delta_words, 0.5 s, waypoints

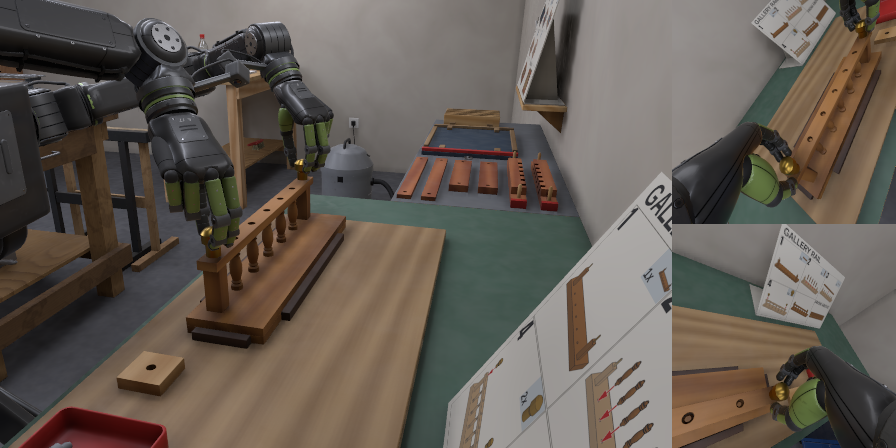R -145 240 607, 0 100 0, 58 0 -82, 31, tips 14 24 124, 24 69 126, 6 69 126, -10 42 58, -23 41 53. L -59 241 937, 0 100 1, -69 -1 72, 29, tips 14 -25 124, 24 -69 125, 6 -69 125, -10 -42 56, -22 -41 52. Base. Camera 1243, 0 36 93, 100 0 0

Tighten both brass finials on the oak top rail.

R down 1 near 1 ccw 57 close 1t501502500i500497500m500497500r500498507l502498506 L right 1 near 2 ccw 55t500500500i499502500m500500500r500502509l501503507 B501500500
